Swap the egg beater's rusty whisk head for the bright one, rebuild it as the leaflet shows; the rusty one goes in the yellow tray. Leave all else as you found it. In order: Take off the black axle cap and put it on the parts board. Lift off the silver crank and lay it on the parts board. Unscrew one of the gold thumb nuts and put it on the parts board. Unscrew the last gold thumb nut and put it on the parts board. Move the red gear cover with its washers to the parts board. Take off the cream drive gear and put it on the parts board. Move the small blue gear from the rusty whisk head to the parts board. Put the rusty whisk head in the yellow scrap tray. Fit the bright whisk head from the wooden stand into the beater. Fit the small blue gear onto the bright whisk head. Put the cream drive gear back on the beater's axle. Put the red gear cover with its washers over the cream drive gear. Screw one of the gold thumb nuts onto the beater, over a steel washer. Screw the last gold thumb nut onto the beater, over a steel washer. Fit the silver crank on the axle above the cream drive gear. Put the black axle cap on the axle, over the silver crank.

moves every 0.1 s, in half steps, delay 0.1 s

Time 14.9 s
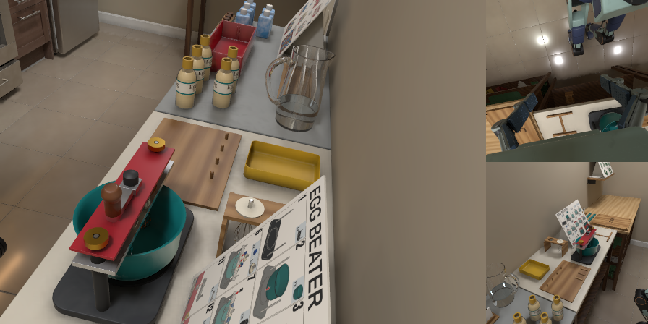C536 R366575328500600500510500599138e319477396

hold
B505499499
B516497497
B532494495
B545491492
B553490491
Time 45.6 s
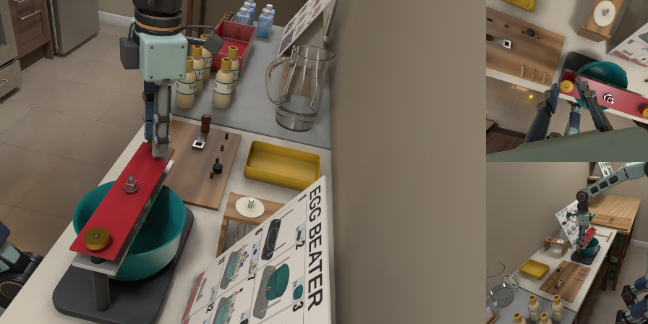C536 R474597389500600500526500404041e395488395

R499500498500542500500
R500500500500540500500e502508540
R498502501500540500500e507520577
R501498504500530500500e503520573
hold
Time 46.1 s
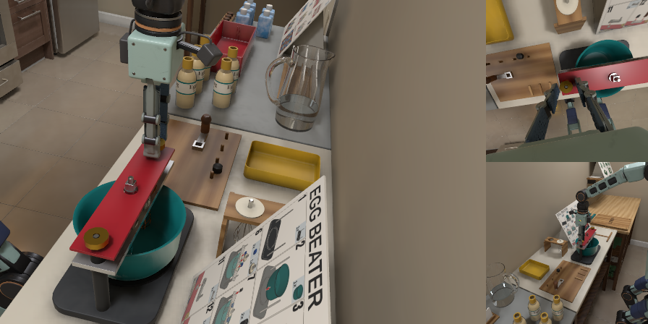C536 R473597389500600500489500401041e395490404

hold
hold
R500500500500500500460
R500500500
hold
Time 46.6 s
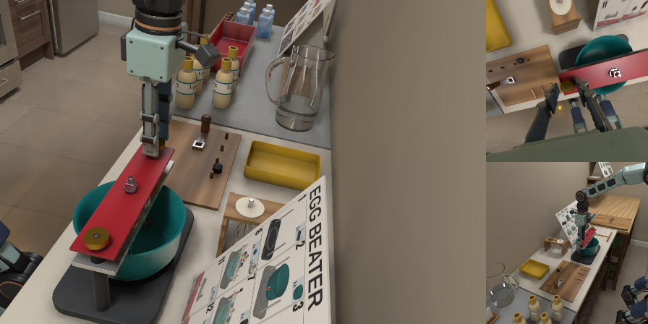C536 R474597389500600500484500401037e396491408

hold
hold
hold
hold
R500500500500470500500
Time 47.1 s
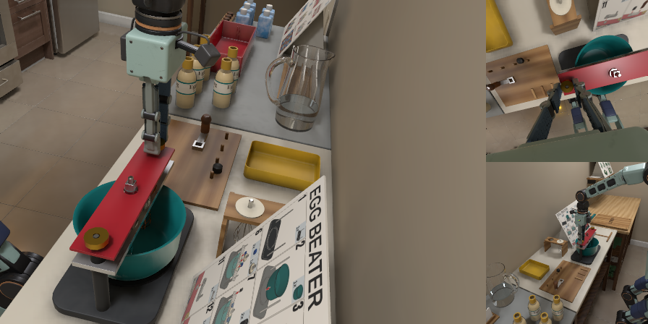C536 R474597389500600500484500401029e396491408

R500500500498426501500
R500500500498396501500
R500500500499388498500
R500500500499388498500
R500500500500388500500
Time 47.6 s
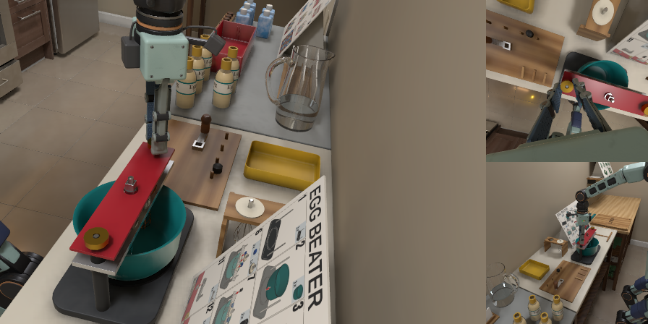C536 R474596389500600500549500413029e395489403

R500500500500390500500
R500500500500386500500
R500500500500388500500
R499500498500390500500
R499500498500388500500
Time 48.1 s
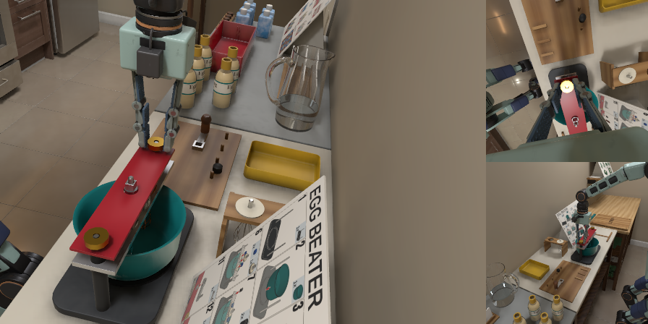C536 R474596389500600500600500499029e395488396

R499500498500388500500
R499500498499386498500
R499500498499388498500
R499502498498388501500
R500502497498390501500
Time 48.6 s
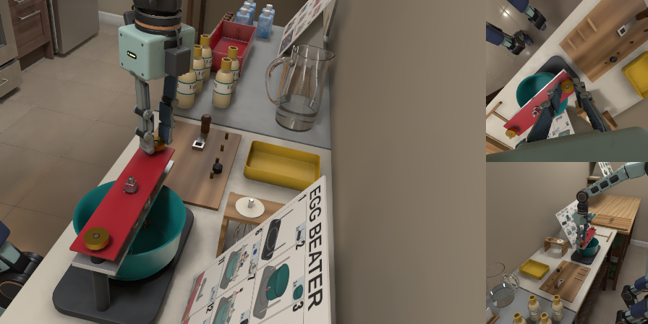C536 R474596389501600500542500591029e395487389

R499502498498388501500
R499502498498386501500
R499502498498386501500
R499502498497388500500
R499502498497390500500
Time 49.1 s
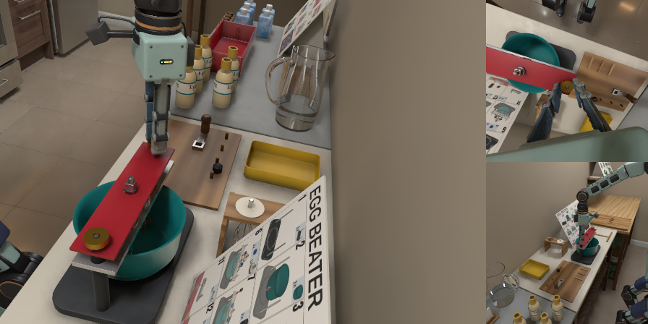C536 R474596389500600501451499587029e395487385

R499502498497390500500e501500492
R499502498497388500500
R499502498498388501500
R500502497498386501500
R499502498500386500500
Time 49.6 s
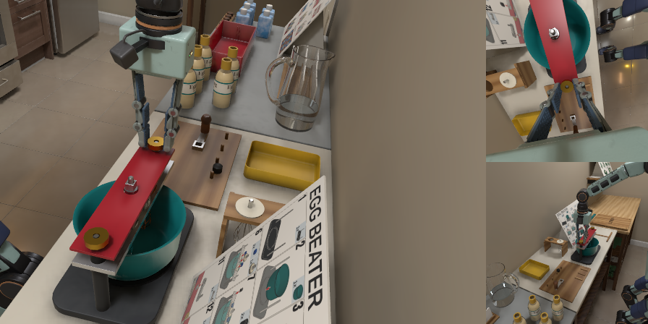C536 R474596389500600500400500502029e395487381

R499502498500388500500
R499502498498388501500
R499502498498388501500
R500502497498388501500
R500502497498408501500
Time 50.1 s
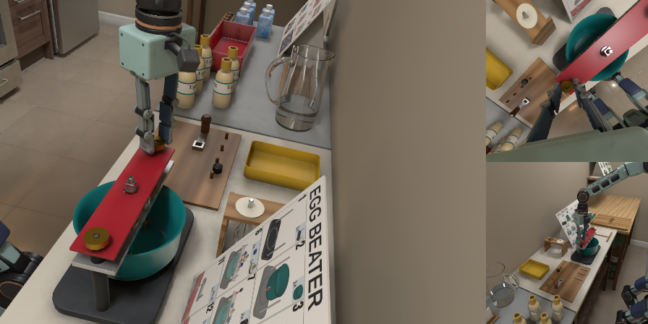C536 R474596389500600500449500414029e395487376

R500502497498434501500
R499502498498454501500
R499504498498460501500e503504479
R497506497498460501500e509514445
R497504497498464501500e513522424
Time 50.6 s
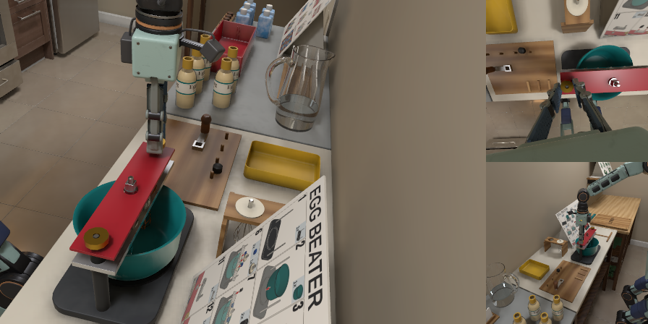C536 R474596389500600500509500400029e396488371

R499504496500480500500
R499504496500494500500e505510478
hold
hold
R500504497498502501512
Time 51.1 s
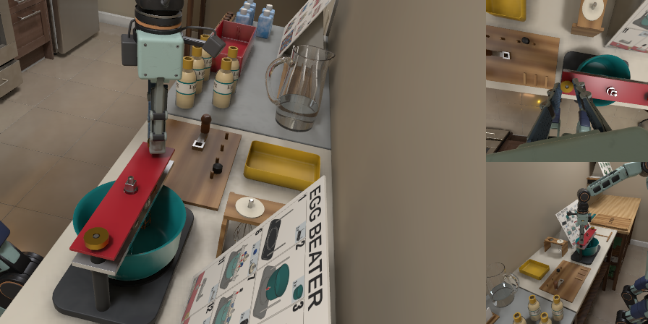C536 R474596389501600500526500403029e397491361

hold
hold
R500500500
R498498501500510500500
R498498501500550500500
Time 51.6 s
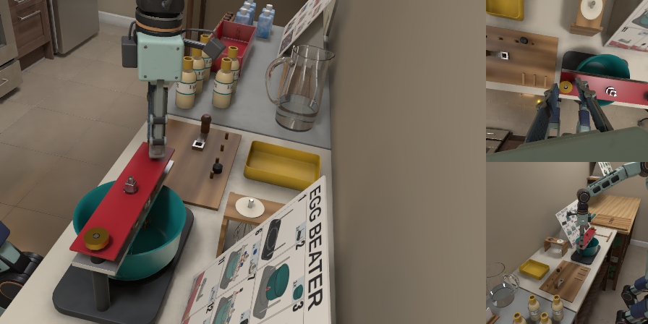C536 R474596389500600500525500403041e397491361

R501500502502592499500
R501500502502610499500
R500500500500612500500
R500500500500612500500
R500500500500612500500
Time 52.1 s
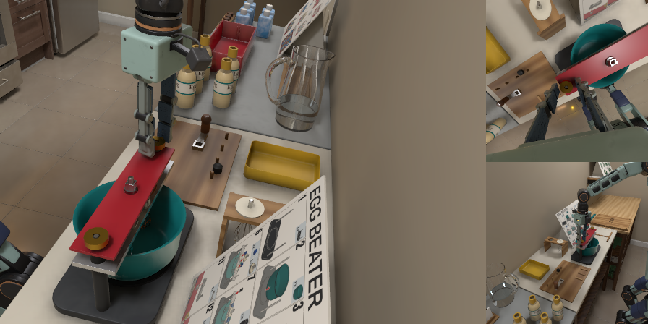C536 R474596389500600500451500413041e397489367

R500498500500612500500
R500498500500610500500
R500500500500612500500
R500500500500614500500
R500500500499614498500
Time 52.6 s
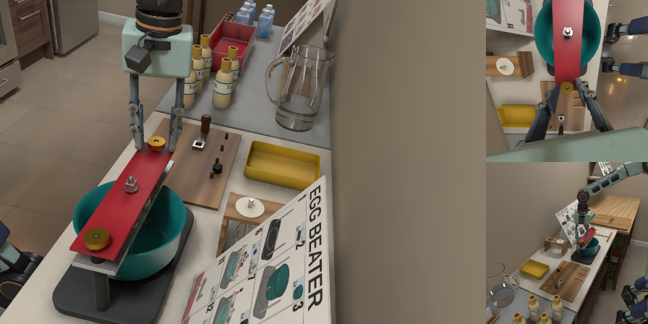C536 R474596389500600500400500499041e396488373

R500500500499612498500
R500500500500612500500
R501500502502612499500
R500500500502612499500
R500500500500612500500
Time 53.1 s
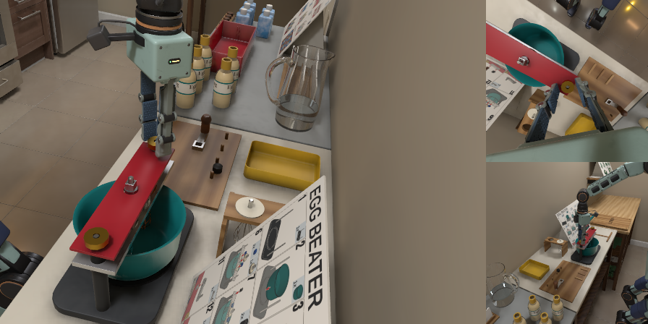C536 R474596389500600500459500591041e395487380

R500500500500612500500
R500500500500612500500
R500500500502612499500
R500500500502612499500
R500500500500612500500
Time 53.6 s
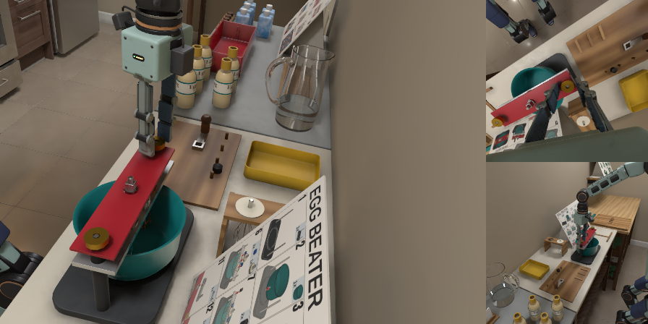C536 R474596389500600500549500587041e395487383

R500498500500612500500
R500500500500612500500
R500500500500612500500
R500500500500612500500
R500500500502614499500
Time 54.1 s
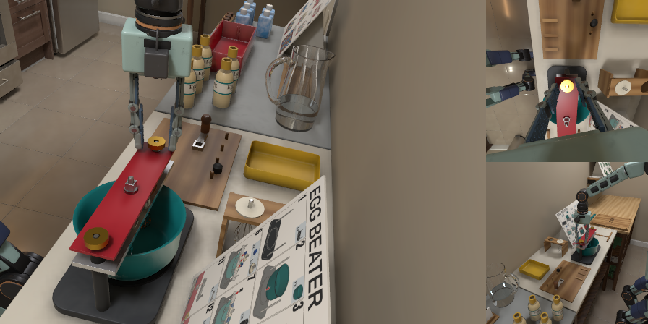C536 R474596389500600500600500491041e395487389

R500500500500614500500
R500500500500612500500
R501500502500612500500
R498500501500606500500
R500500500500580500500
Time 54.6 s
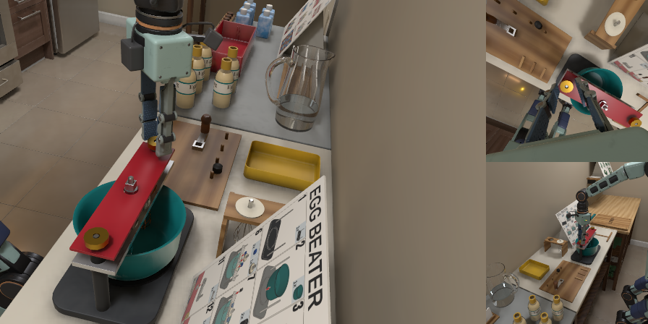C536 R474596389500600500551500414041e395487393

R500500500500554500500
R500500500500542500500
R498502501500540500500e502508543
R497502500500540500500e504520580
R501498504499528498500e502522574
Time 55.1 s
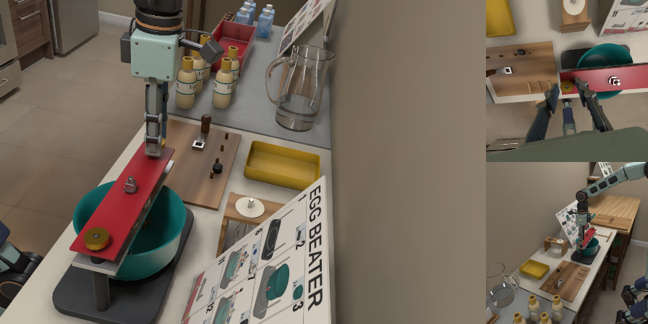C536 R474596388500600500497500400041e395488399

R503498500499512498500
hold
R500500497
R500500500500500500460
hold
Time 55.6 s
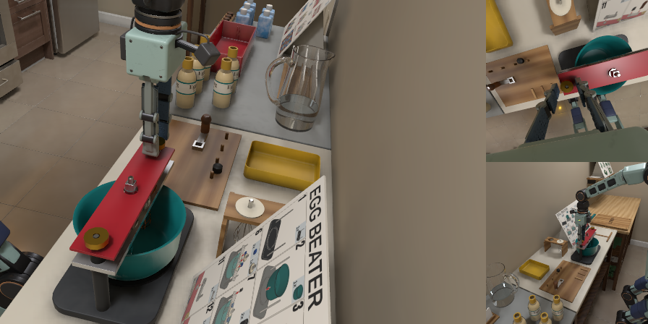C536 R474596389500600500484500401041e395491408

R500500500
hold
hold
hold
R500500500500498500500
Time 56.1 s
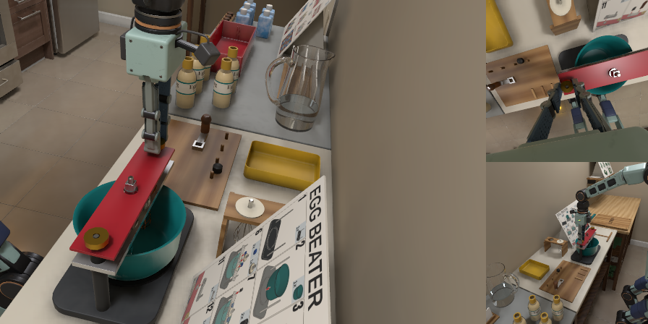C536 R474596389500600500484500401027e395491408

R500500500500470500500
R500500500498426501500
R500500500498398501500
R500500500498388501500
R500500500500390500500
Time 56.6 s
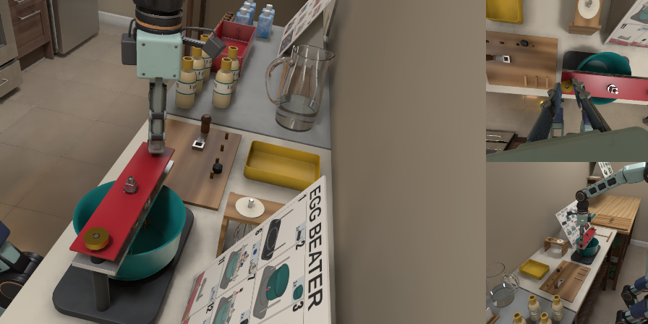C536 R474596389500600500539500408027e395489403

R500500500500388500500
R500500500500388500500
R500500500500388500500
R500500500500388500500
R499500498500388500500
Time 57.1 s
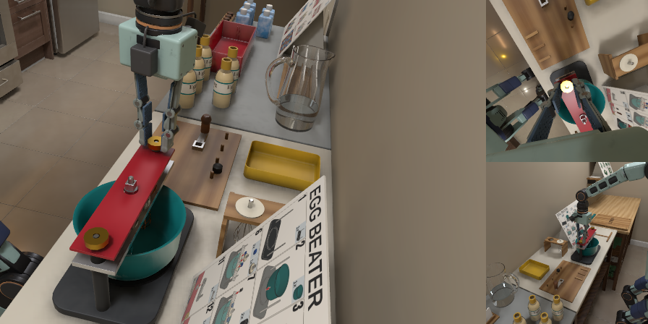C536 R474596389500600500599500489027e395488396

R499500498499390498500
R499500498499388498500
R499500498498388501500
R500500500498388501500
R499500498500388500500
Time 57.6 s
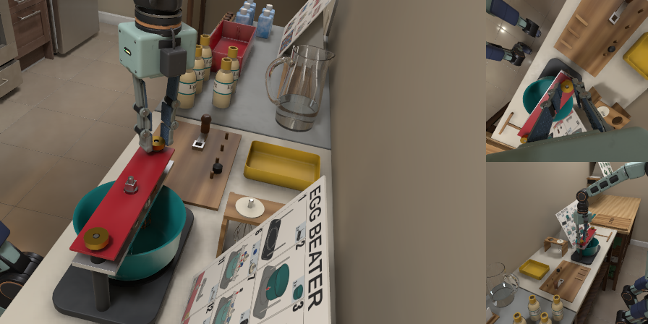C536 R474596389500600500560500580027e395487390

R499500498498386501500
R499500498498388501500
R499500498498388501500
R499500498498390501500
R499500498498388501500
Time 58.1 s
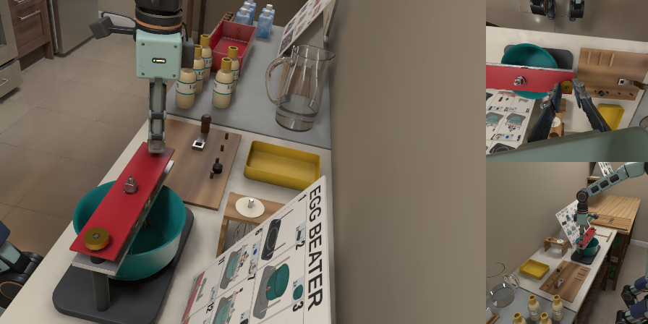C536 R474596389500600500460500592027e395487385

R499500498499388498500e501498492
R499500498499388498500
R499500498497388500500
R499500498497388500500
R499500498498388501500
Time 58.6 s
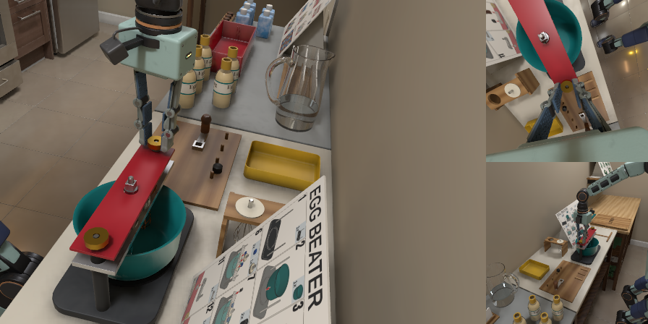C536 R474596389500600500402500522027e395486383

R500500497498388501500
R499500498500388500500
R499502498500388500500
R499502498498388501500
R499502498498390501500
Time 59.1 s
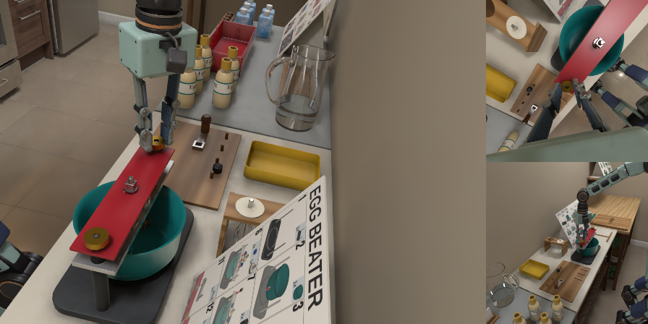C536 R474596389500600500440500420027e396487376

R499502498500406500500
R500502497498434501500
R499502498497454500500
R499504498500460500500e502506475
R497504497498460501500e510516440
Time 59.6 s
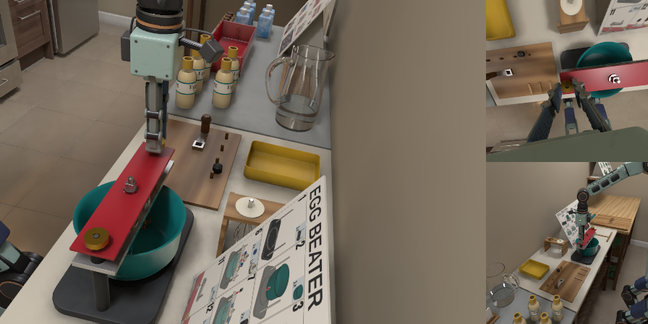C536 R474596389500600500501500400027e396487374

R497504497498464501500e513524422
R499502496500480500500
hold
hold
R500502497500500500514
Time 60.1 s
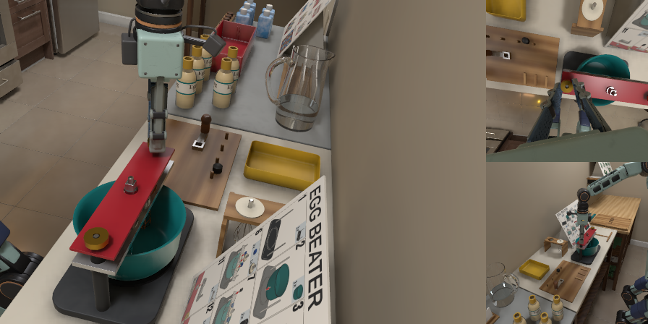C536 R474595389501600500526500403027e397491362

hold
R499502498
hold
R500500503500512500500
R501500502500552500500
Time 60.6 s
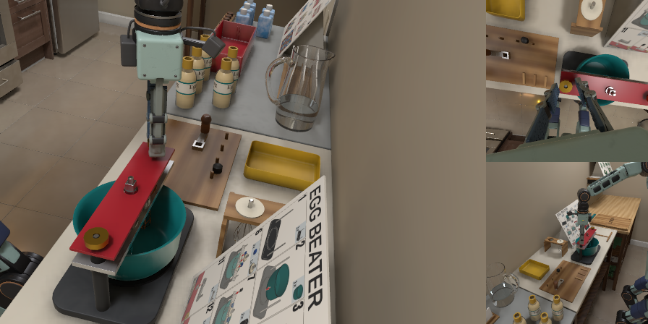C536 R474596388501600500525500403041e397491362

R501500502500592500500
R500500500500608500500
R500498500500612500500
R500498500500612500500
R500500500500612500500
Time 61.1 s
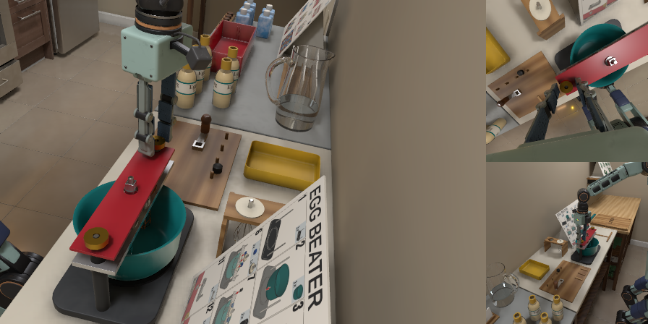C536 R474596389500600500441500419041e396489369

R500500500502610499500
R500500500499610498500
R500500500500610500500
R501500502500614500500
R500498500500612500500
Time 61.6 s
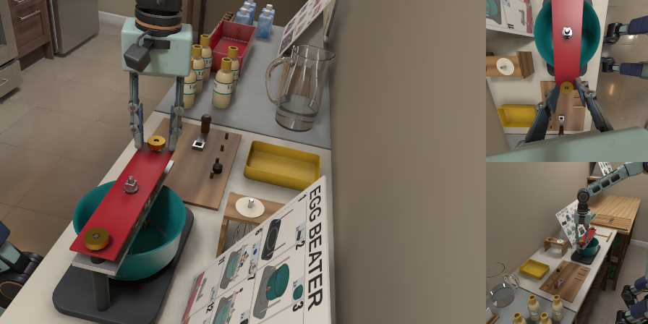C536 R474596389500600500401500510041e396487375

R500498500500610500500
R500500500500610500500
R500502500500612500500
R500500500502612499500
R500500500500610500500
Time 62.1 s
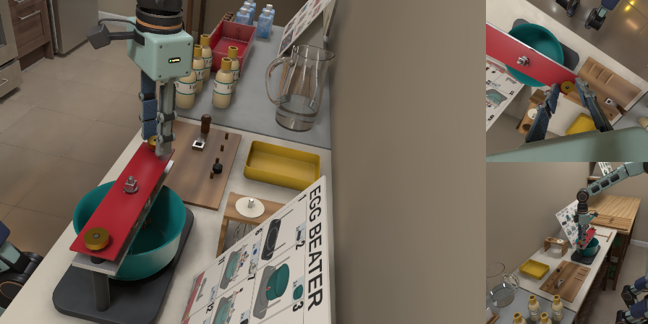C536 R474596389500600500459500591041e395487380

R500500500500612500500
R501500502500612500500
R500498500500612500500
R500498500500614500500
R500500500499610498500
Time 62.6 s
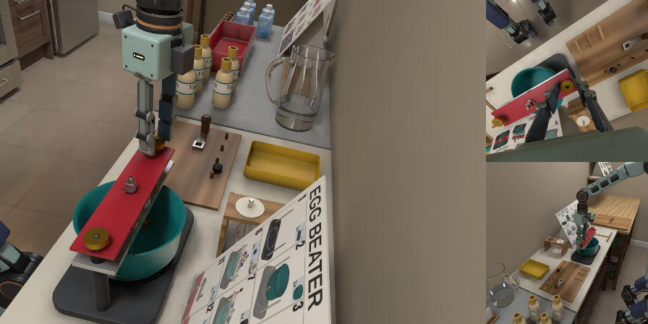C536 R474596389500600500558500581041e395487384

R500500500499612498500
R500500500502612499500
R500500500502610499500
R500500500500612500500
R498500501500612500500
